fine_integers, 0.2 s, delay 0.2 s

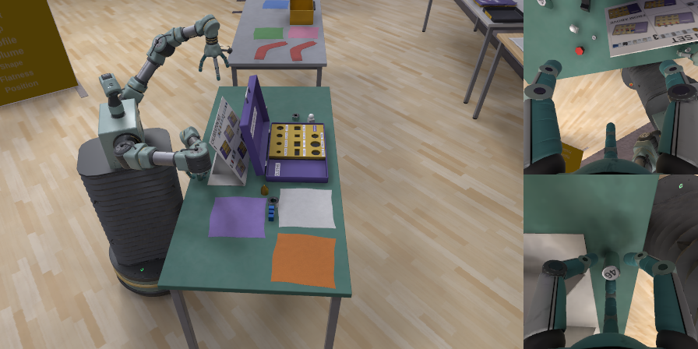R 338 -160 37, 5 0 -100, -65 76 -3, 44, tips 0 -30 147, 26 15 147, -26 15 147. L 525 178 411, 0 0 -100, 0 -100 0, 142, tips 0 82 147, 71 -41 147, -71 -41 147. Base. Camera 280 -1727 1354, 18 73 -66, 96 -27 -4
33804,-15965,3703,-10716,29022,-272,4396,0,-2987,14662,2605,1523,14689,-2591,1491,14661,52550,17802,41126,-31406,2,30,14210,0,8201,14657,7110,-4105,14652,-7109,-4104,14653,0,0,0

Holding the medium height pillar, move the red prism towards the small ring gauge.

33802,-15960,3717,-10716,29015,-273,3238,0,-2381,14662,2105,1223,14689,-2124,1155,14664,52560,17809,41119,-31412,6,14,14210,0,8201,14657,7110,-4105,14653,-7109,-4104,14653,0,0,0
